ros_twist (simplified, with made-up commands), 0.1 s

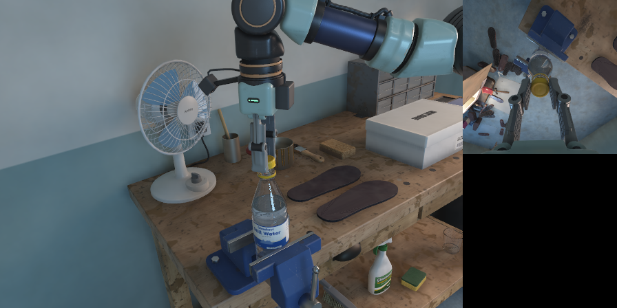R 299 398 291, 3 2 -100, 59 -81 0, 30. Camera -138 686 544, 81 -42 -42, -50 -86 -11

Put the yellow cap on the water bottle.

twist: {linear: {x: -0.005, y: 0.008, z: -0.012}, angular: {x: 0.00, y: 0.00, z: 0.00}}
gripper: {position: 0.021}
